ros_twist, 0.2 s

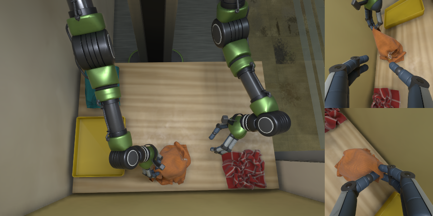R 724 7 203, 49 26 -84, 76 -59 26, 0, tips 0 -5 142, 12 8 145, -12 9 145. L 621 234 288, 47 -62 -64, -81 0 -59, 46, tips 0 32 145, 12 -31 146, -12 -31 146. Base. Camera 662 23 1093, -22 2 -97, 2 100 1

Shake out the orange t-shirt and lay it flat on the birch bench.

right_twist: {linear: {x: -0.001, y: 0.000, z: 0.009}, angular: {x: 0.00, y: 0.00, z: 0.00}}
right_gripper: {position: 0.000}
right_thumb: {thumb_x: 0.000, thumb_y: 0.000, thumb_z: 0.000}
right_index: {index_x: 0.000, index_y: 0.000, index_z: 0.000}
right_middle: {middle_x: 0.000, middle_y: 0.000, middle_z: 0.000}
left_twist: {linear: {x: -0.004, y: 0.001, z: 0.012}, angular: {x: 0.00, y: 0.00, z: 0.00}}
left_gripper: {position: 0.045}
left_thumb: {thumb_x: 0.000, thumb_y: 0.000, thumb_z: 0.000}
left_index: {index_x: 0.000, index_y: 0.000, index_z: 0.000}
left_middle: {middle_x: 0.000, middle_y: 0.000, middle_z: 0.000}
cmd_vel: {linear: {x: 0.000, y: 0.000}, angular: {z: 0.00}}
